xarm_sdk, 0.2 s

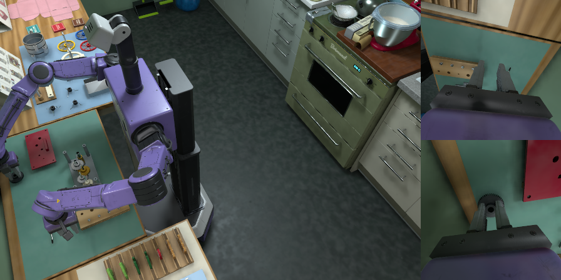R 617 -92 28, 0 0 -100, -100 0 0, 23. L 442 330 140, 0 0 -100, 100 0 0, 30. Base. Camera 229 988 1309, -28 -54 -79, -90 44 1
right.set_servo_cartesian([617.4, -92.4, 28.1, 179.9, -0.1, -90.0])
right.set_gripper_position(204)
left.set_servo_cartesian([442.0, 330.0, 140.1, -179.9, -0.1, 90.0])
left.set_gripper_position(273)
base.move(0.0, 0.0, 0.0)

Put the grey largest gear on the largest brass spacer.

right.set_servo_cartesian([595.8, -85.6, 56.7, 179.8, -0.2, -90.0])
right.set_gripper_position(3)
left.set_servo_cartesian([441.5, 330.1, 140.2, -180.0, -0.1, 90.0])
base.move(0.1, 0.0, 0.0)
